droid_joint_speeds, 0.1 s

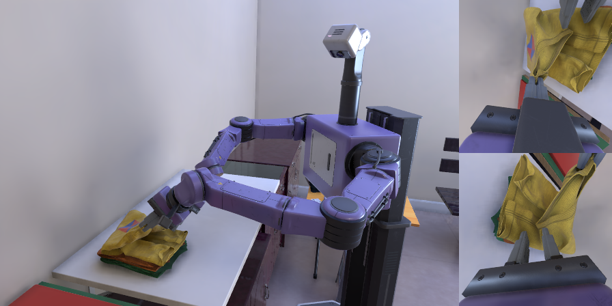R joints 92 10 79 78 40 60 -34, 649 80 79, 64 27 -72, 72 10 68, 29. L joints 81 49 103 86 -89 -55 -64, 704 200 148, 66 -36 -66, -59 29 -75, 4. Torso joints 669. Base. Camera 607 1042 610, -14 -94 -30, -99 15 0

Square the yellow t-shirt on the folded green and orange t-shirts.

[0.00, 0.00, 0.00, 0.00, 0.00, 0.00, 0.00, 0.69, 0.00, 0.00, 0.00, 0.00, 0.00, 0.00, 0.00, 0.97, 0.000, 0.000, 0.000, 0.00]
